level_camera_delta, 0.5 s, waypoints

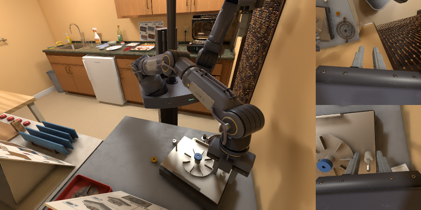R 180 453 257, 0 100 0, 77 0 -63, 38. L 317 97 609, 0 100 0, 63 0 77, 20. Base. Camera 539, -3 56 83, 100 6 0

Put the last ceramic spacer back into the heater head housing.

R495438509 L500500500500500500500 B500500500
